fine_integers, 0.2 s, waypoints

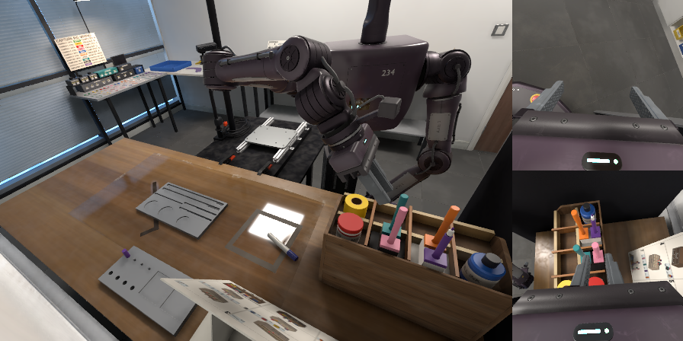R 562 -95 1261, 27 57 -78, 90 -44 -1, 24. L 18 271 614, -20 66 -72, 71 61 36, 110. Base. Camera 906 -270 1576, -79 -13 -60, -9 99 -10
56239,-9473,126097,-22617,-14082,-7924,2406,1765,27117,61448,-9151,-23820,-8104,11000,0,0,0

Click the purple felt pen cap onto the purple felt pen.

55776,-14418,126281,-24004,-12788,-7289,2706,1772,27092,61449,-9150,-23816,-8109,11000,3,-9,0
